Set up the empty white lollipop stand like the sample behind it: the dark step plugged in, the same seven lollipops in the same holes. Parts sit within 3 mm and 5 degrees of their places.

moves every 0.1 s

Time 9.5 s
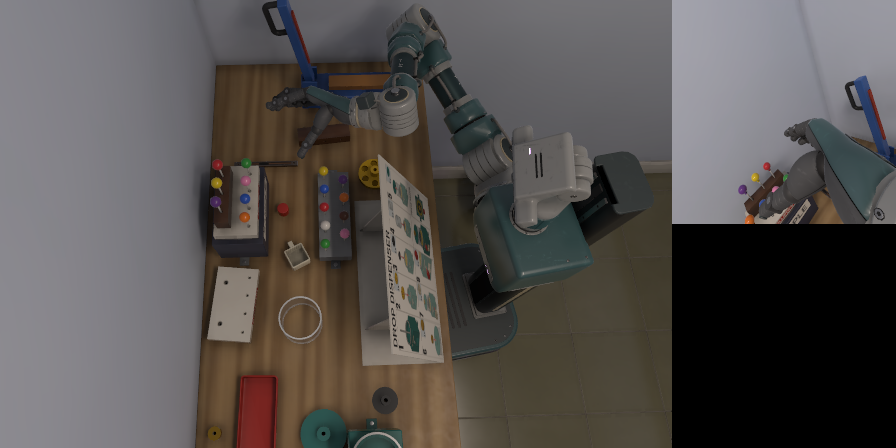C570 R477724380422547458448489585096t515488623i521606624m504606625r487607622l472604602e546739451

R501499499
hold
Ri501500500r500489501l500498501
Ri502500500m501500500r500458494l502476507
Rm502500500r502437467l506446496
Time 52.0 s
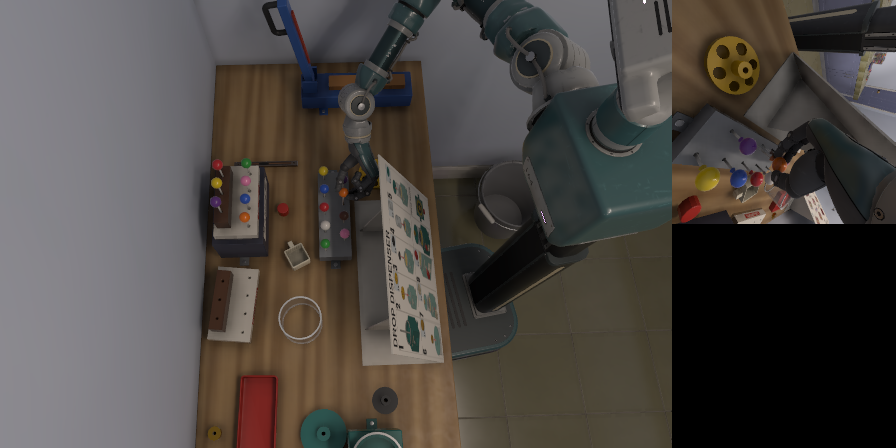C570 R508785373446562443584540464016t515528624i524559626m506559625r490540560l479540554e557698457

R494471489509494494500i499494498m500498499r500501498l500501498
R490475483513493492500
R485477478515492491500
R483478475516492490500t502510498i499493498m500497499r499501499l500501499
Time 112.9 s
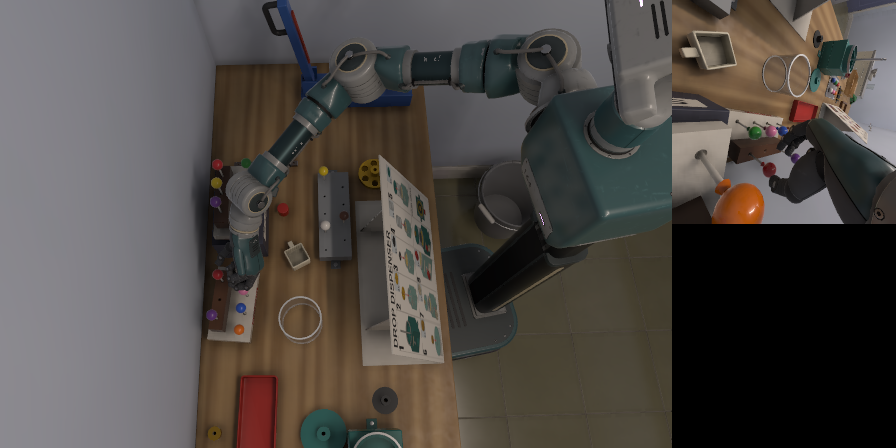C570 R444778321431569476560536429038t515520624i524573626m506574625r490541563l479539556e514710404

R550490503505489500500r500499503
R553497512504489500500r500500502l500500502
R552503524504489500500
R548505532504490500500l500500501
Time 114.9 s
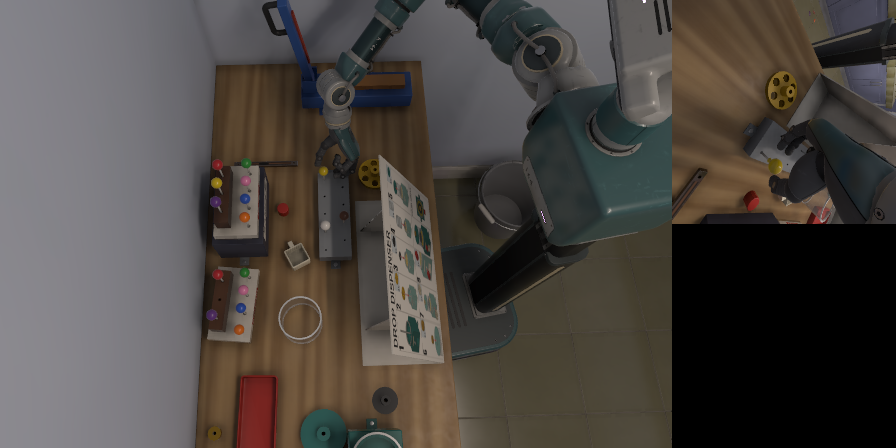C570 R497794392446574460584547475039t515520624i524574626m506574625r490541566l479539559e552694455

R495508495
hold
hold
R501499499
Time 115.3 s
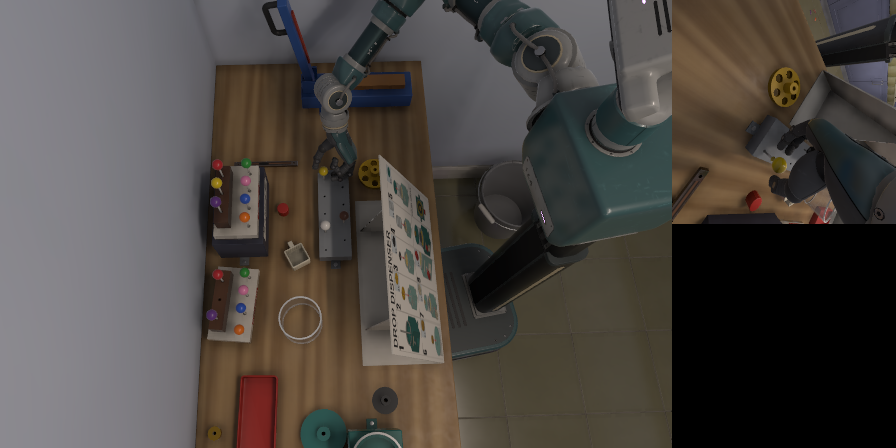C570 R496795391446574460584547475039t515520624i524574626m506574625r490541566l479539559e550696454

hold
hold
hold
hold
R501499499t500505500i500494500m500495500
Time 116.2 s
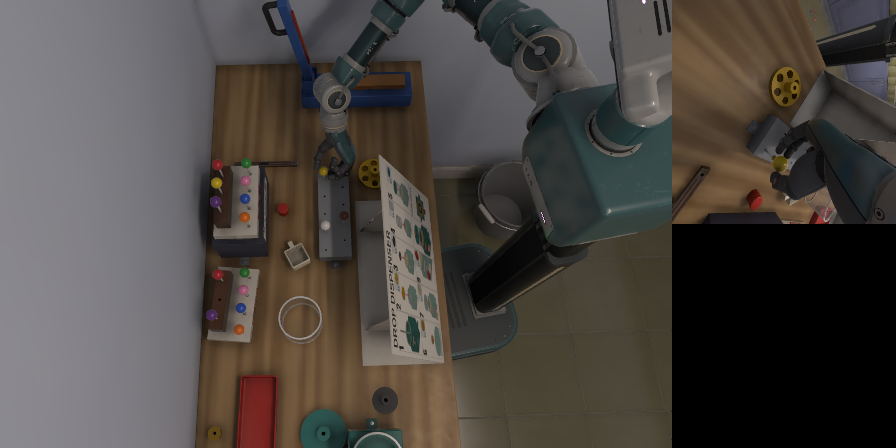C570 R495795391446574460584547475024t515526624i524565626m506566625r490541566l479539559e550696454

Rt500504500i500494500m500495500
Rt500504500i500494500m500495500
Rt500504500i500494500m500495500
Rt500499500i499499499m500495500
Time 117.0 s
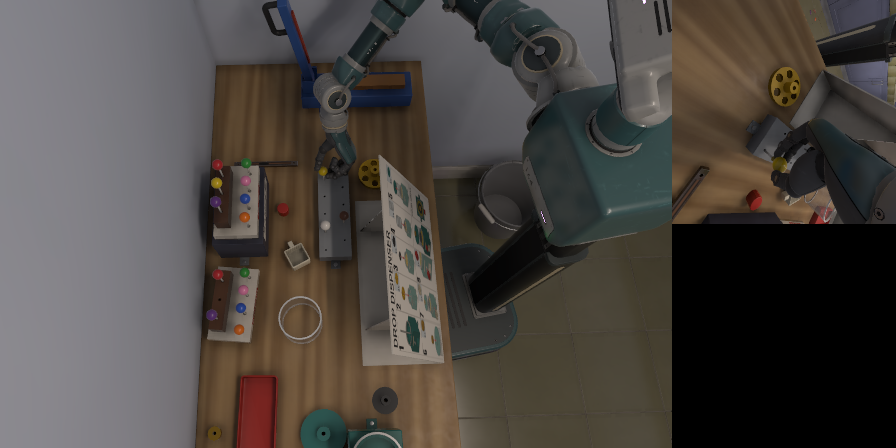C570 R495795391446574460584547475016t515528625i524559626m506559625r490541565l479539559e550696454

R501493499m500498499l501500497
R501486499m500497499r500500497
R501480499t502508498i498495498r500500497l501501498
R501470496499501500500
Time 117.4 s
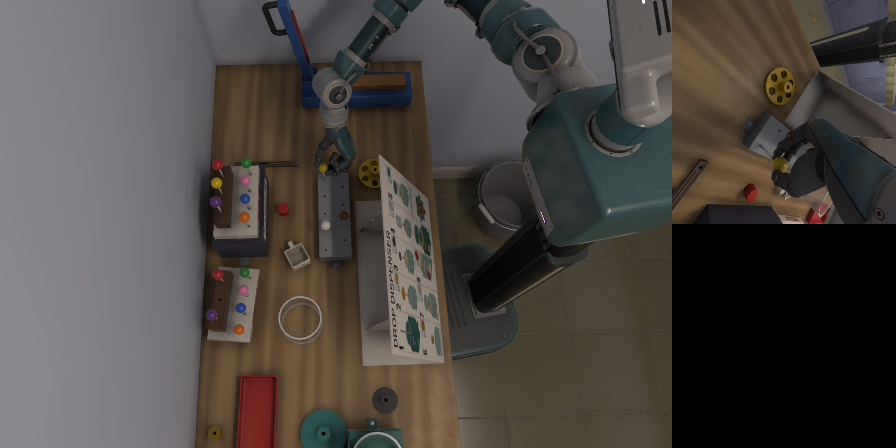C570 R495789391446574460584547474015t514529624i524559626m506560625r490541561l479540555e551694455

R501464491499502500500r500501497l500500498
R498462476500503500500i499494498l500500498
R496466461500504500500t501509498
R491471451500505500500r499501498l500501499
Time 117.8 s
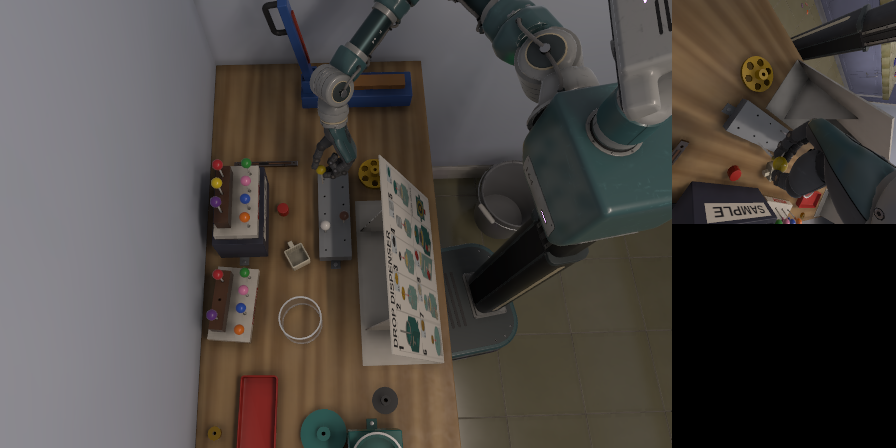C570 R494774380444574463583547470015t515529624i525559626m506559625r490541559l479540553e551691456

R487476448500505500500m500497499l500501499e471503483
R484480448500505500500t502509498
R481483449500505501500l500501499
R478486449500505500500t502510498m499496499r500501499
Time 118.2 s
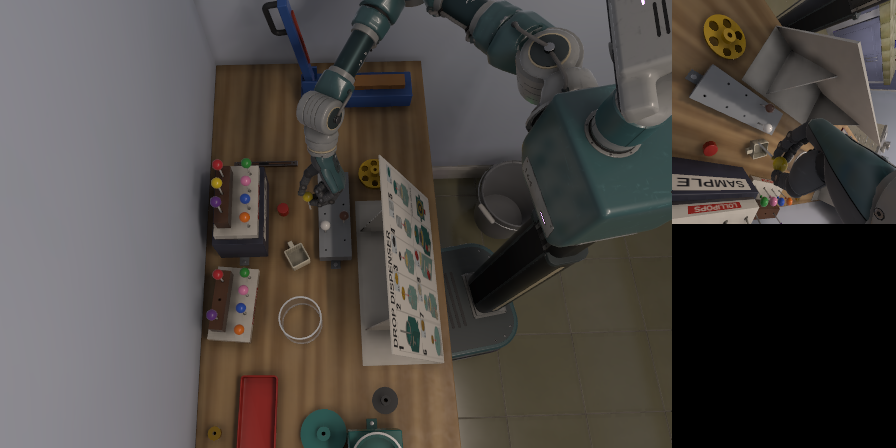C570 R486766360442574467580547464015t515529624i525559626m507559625r490542557l478541552e538693447

R475488449500505500500
R472490450500505500500
R470493452500505501500
R468495454500505501500i498493498l500500499e469503457
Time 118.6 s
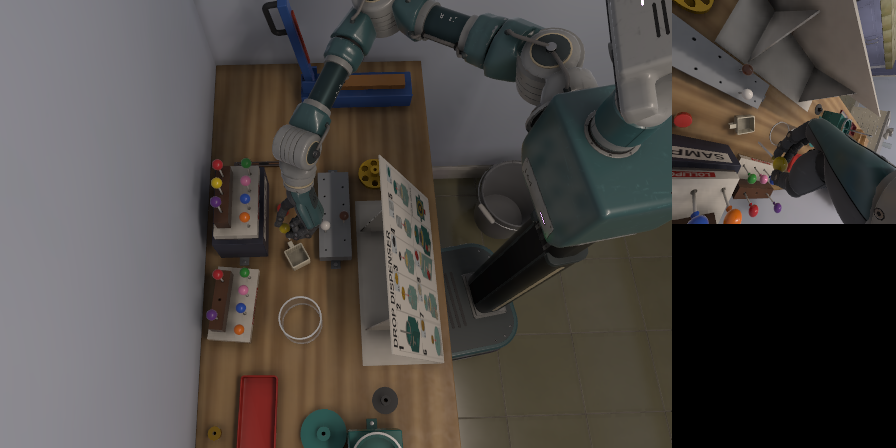C570 R474763340440574471578547459015t515529625i525559626m506559625r490543557l478542552e523696431

R466497455500505501500
R463500457500505501500
R461504460500505501500
R459507463499505501500
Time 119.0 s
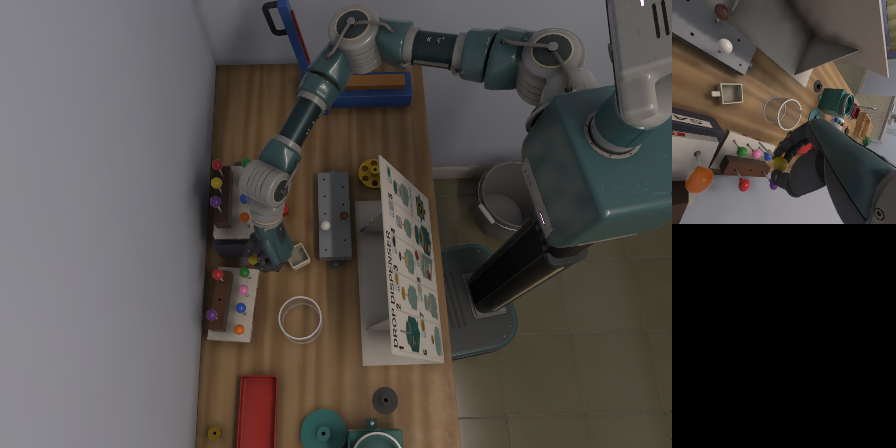C570 R458764323438574476575547453015t515529625i524559626m506559625r490543557l478542551e513698412

R458511466499505501500
R459516471500505501500
R463521477500505501500
R474521486500504501500
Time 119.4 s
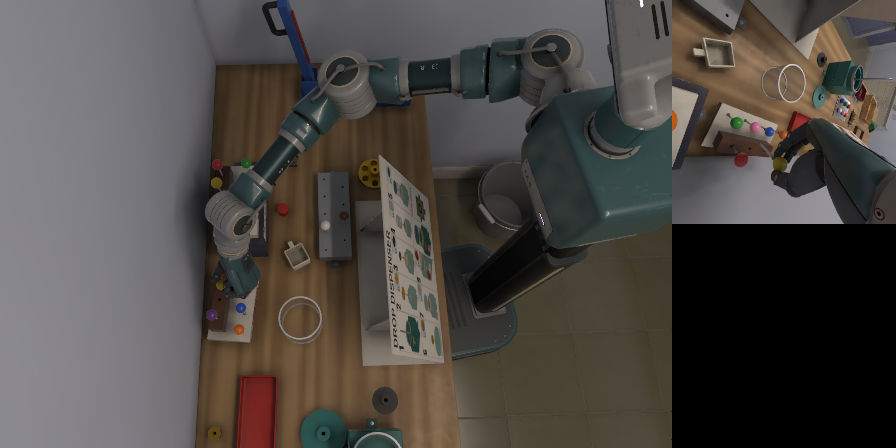C570 R441771311436574480571547448015t515529625i524559626m506559625r490543557l478542551e508702390

R487519494
R496511499
hold
hold
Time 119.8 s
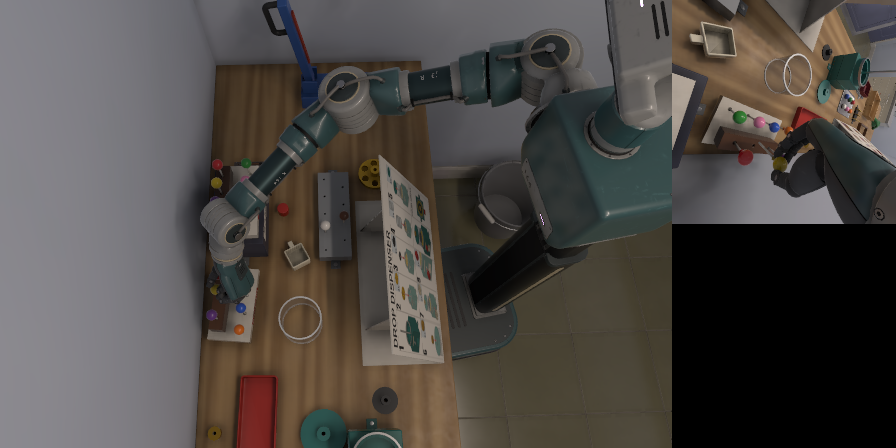C570 R439775311436574481570547447015t515529625i524559626m506559625r490543557l478542551e509705384

R502500500
hold
hold
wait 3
R499500499501501501500
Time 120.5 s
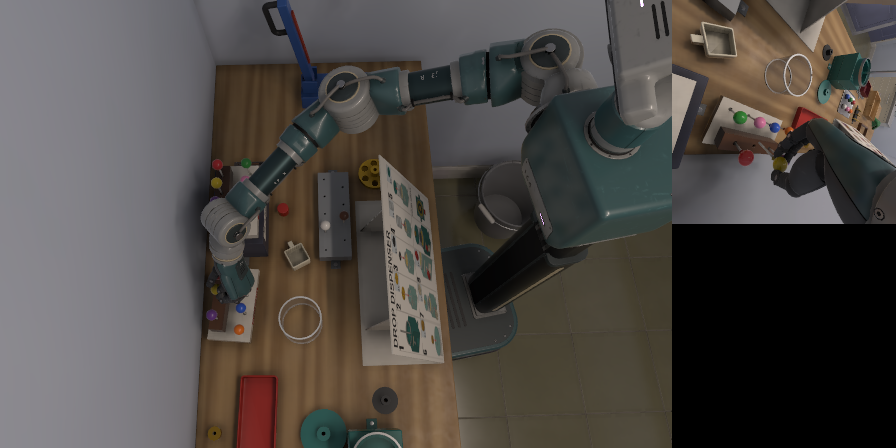C570 R439775311436574481570548447015t515529625i524559626m506559625r490543557l478542551e509705384

R496502499502501503500
R495504498502500503500t500510497i499494498r500500499
R497505498502500503500
R499506498
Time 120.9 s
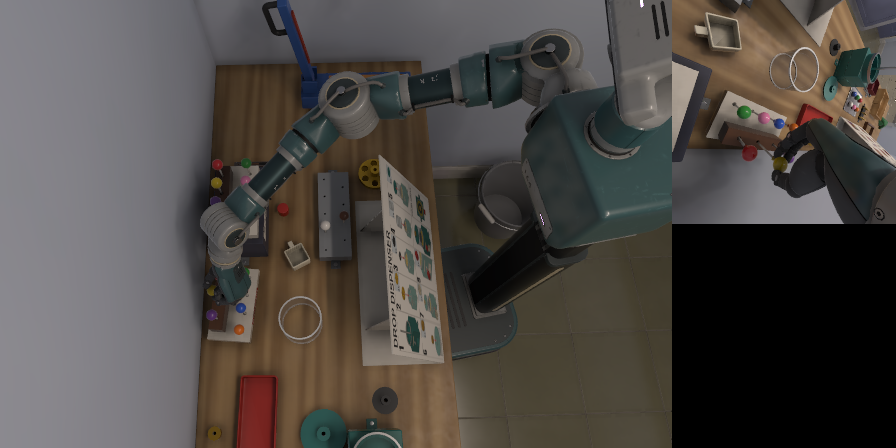C570 R436777311433572483568552448015t514529624i525558626m506559625r490543556l478542551e509705381

R500506497
R499506496
R499506495
R501504496
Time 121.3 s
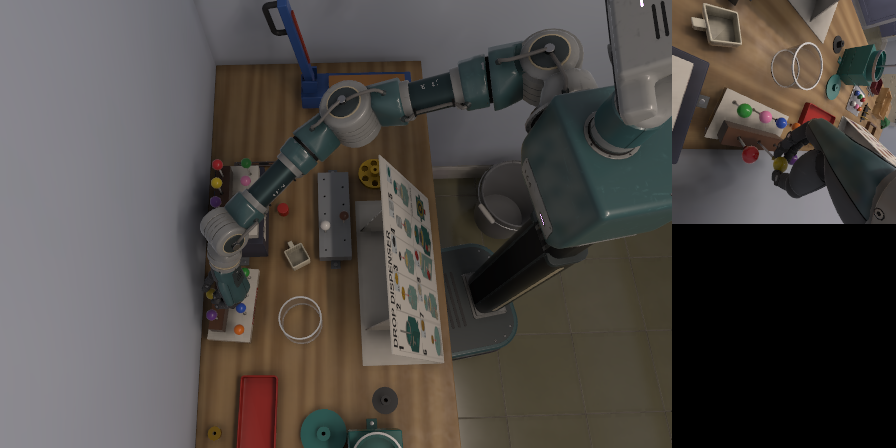C570 R435780309433572483568552448015t514529624i524558626m506559625r490543556l478542551e509707377

hold
R502499500
hold
hold
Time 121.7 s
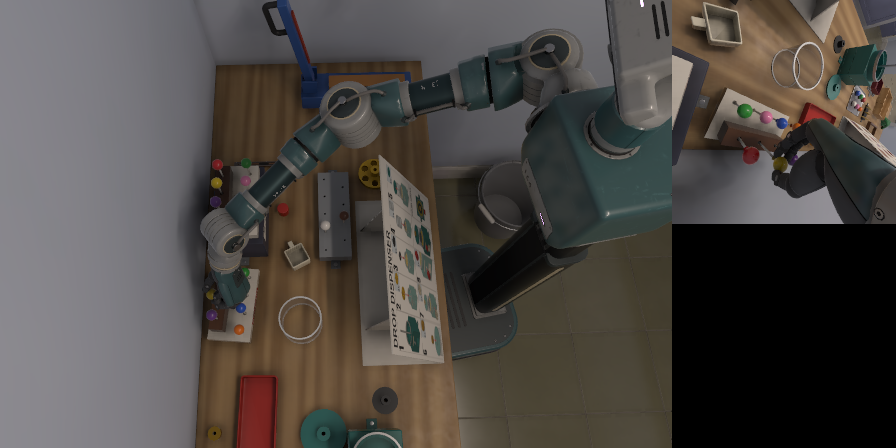C570 R435781309433572483568552448015t514529624i525558626m506559626r490543556l478542551e509707377

hold
R502504500
R502508501
R502509501t502510498m500496498
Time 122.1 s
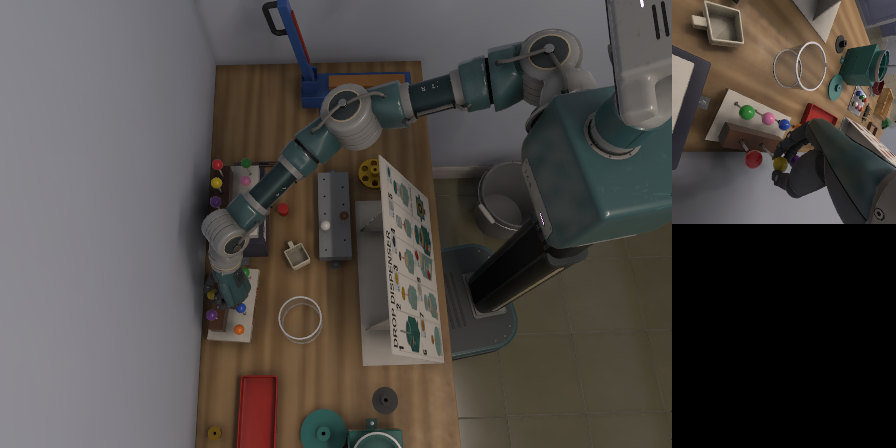C570 R435783310433572483568552448015t514529624i525558626m506559625r490543556l478542551e510708377

R502506500
R502504500
hold
hold
hold
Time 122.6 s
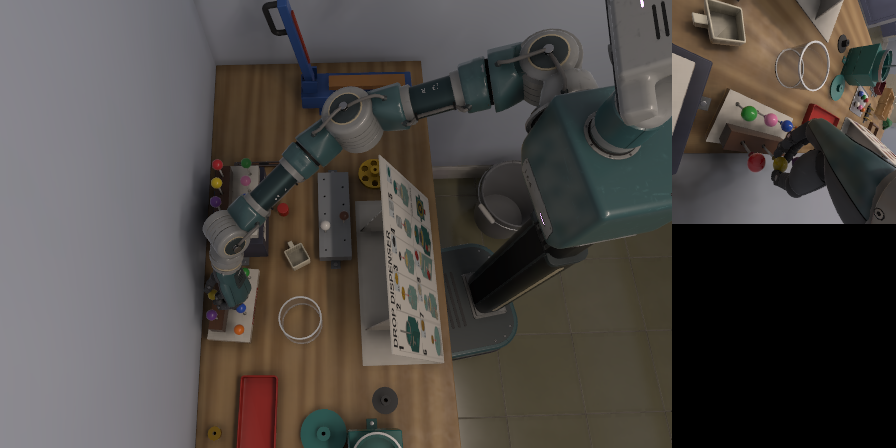C570 R435784310433572483568552448015t515528625i524558626m506559625r490543556l478542551e510709376

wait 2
Rt501508498i499496499m500498499
R502500499t500503500i500499500m500499500
Rt500499500i500501500m500501500
Rt500499500i500501500m500501500
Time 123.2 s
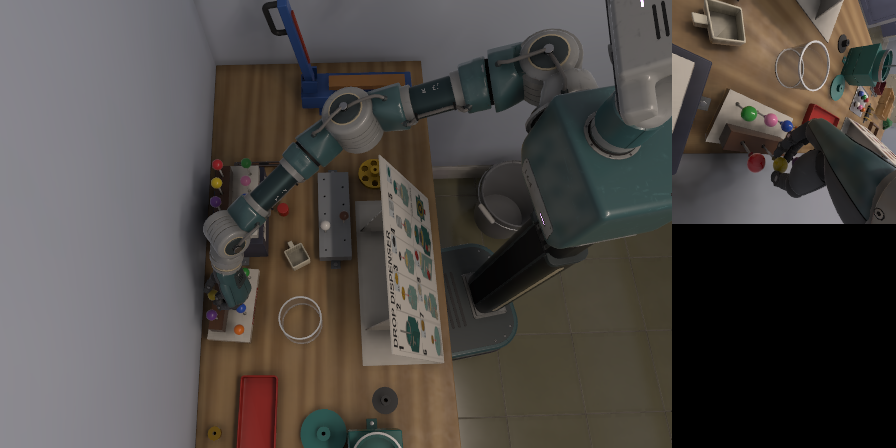C570 R435784310433572483568552448017t514527625i525559626m506560625r490543556l478542551e510709375

Rt500499500i500502500m500502500
R503498500t500498500i500503500m500503500
R507491501t500495500i500507500m500507500r500499501l500499501
R513483503t501490499i499514499m500512500r500497503
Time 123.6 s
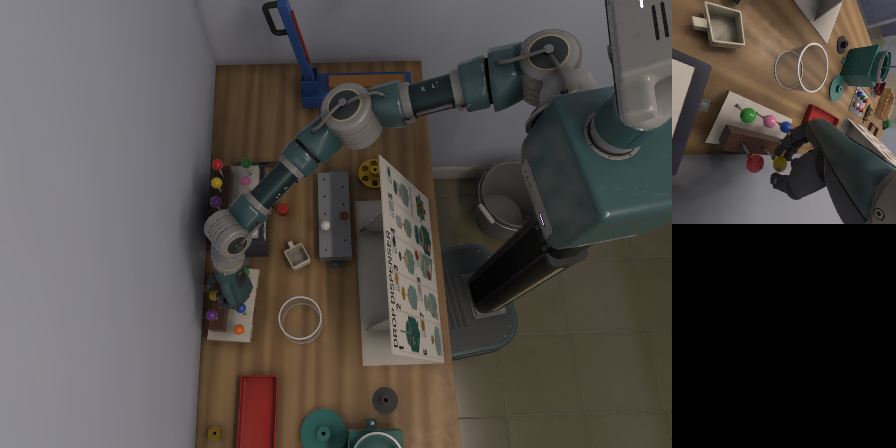C570 R437783310432572483568552448027t514523625i525564626m506565625r490542557l478541551e510708377

R522474504t501489499i499516499m500514500r500498506l501498505
R529468506t500493500i499511500r500499504l501499504
R537465508t500498500r500500503
R543467509t500501500i500501500m501502500r500500502l501500504
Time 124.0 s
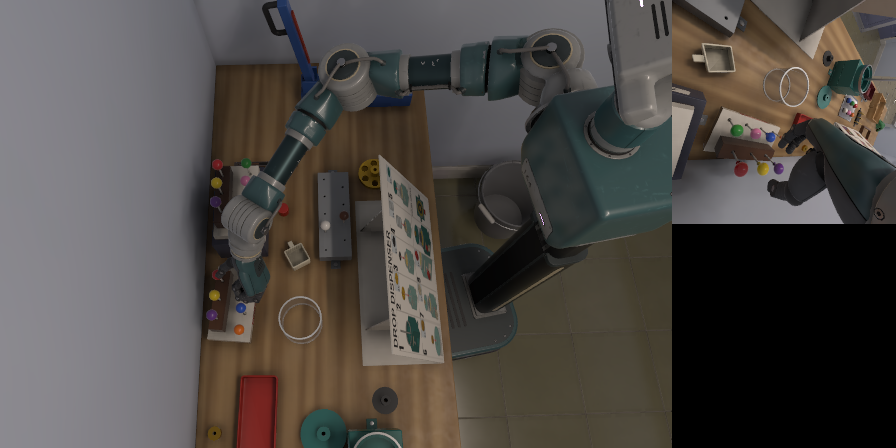C570 R447771313432571483568552448048t515515624i523578626m506577625r490540561l478540555e509702394

R546472509500499499500r500500502l501499504
R544476509r500500502e503483529
R534482507r500500502
R523486504r500500502
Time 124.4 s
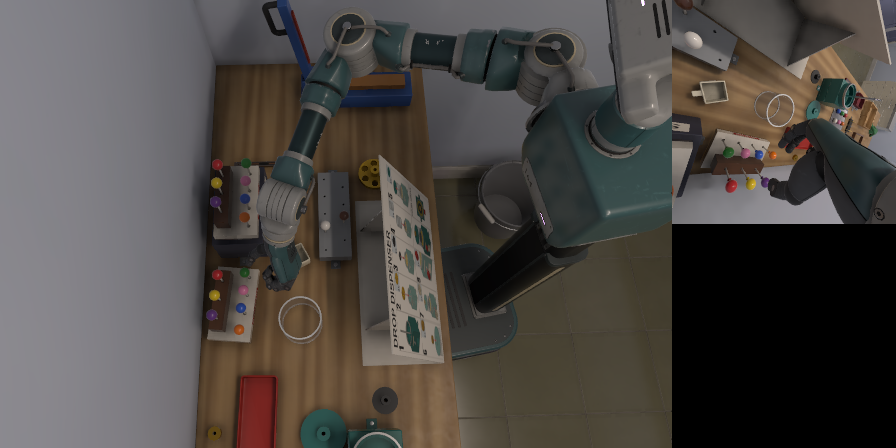C570 R464761317432572483568552448047t515516624i524578625m507578625r490540565l479539559e510694407

R512493501r500500502
hold
hold
hold
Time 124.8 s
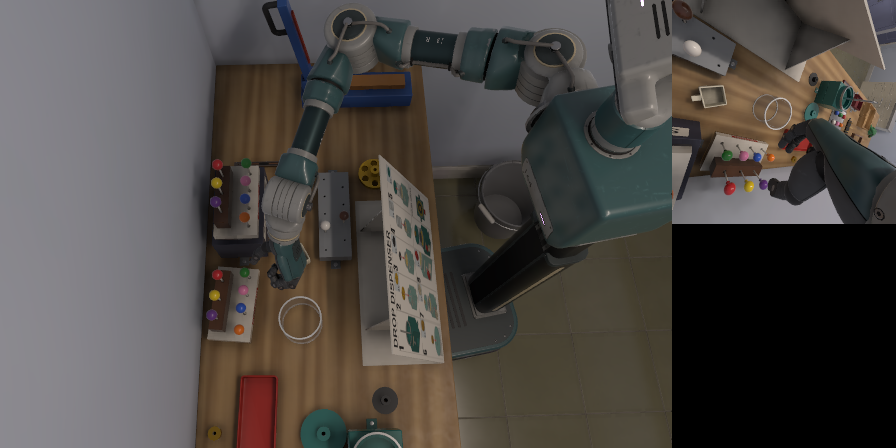C570 R466760317433572483568552449047t515516624i524578625m507578625r490540566l479539559e510694409

hold
hold
hold
hold
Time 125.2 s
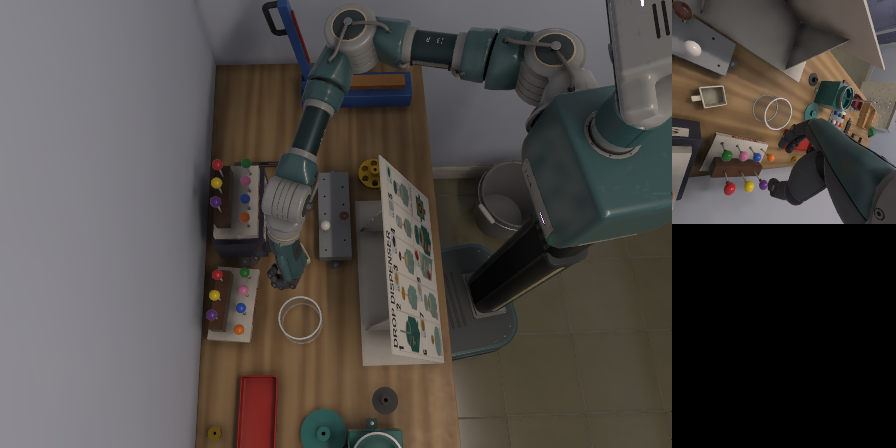C570 R466760317433572483568552449047t515516624i524578625m507578625r490540566l479539559e510694409

hold
hold
hold
hold
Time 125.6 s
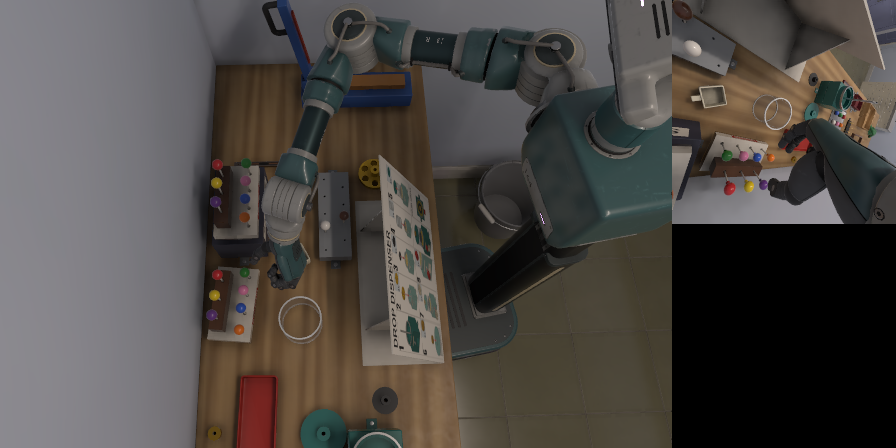C570 R466760317433572483568552449047t515516624i524578625m507578625r490540566l479539559e510694409

done
